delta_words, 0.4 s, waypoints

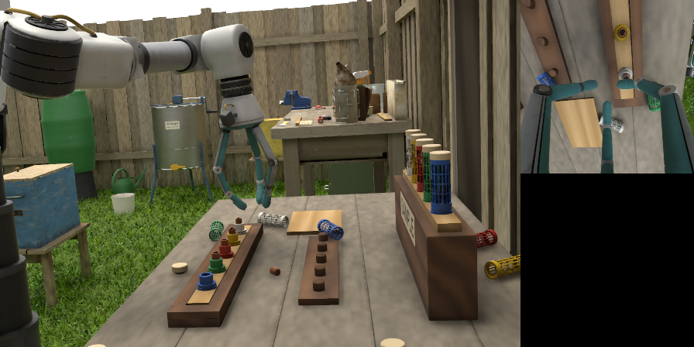R -24 236 1152, 10 100 1, -70 6 72, 37, tips 0 -25 200, 22 12 200, -21 12 200. Base. Camera 1119, -1 16 99, 100 7 0

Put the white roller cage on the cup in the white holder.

R right 57 down 25 away 103 ccw 7 tipright 8 open 1t500500500i500500500m500500500 B500500500
